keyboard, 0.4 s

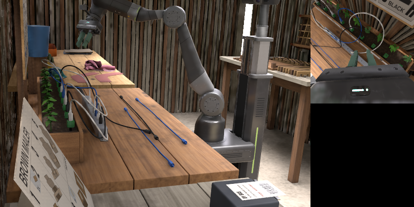R -331 177 1719, -29 79 -54, -88 0 47, 26. Base. Camera 1275, 1 25 97, 100 -5 0

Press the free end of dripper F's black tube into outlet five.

> d53 r27 s5 i6 e8 l5 z4
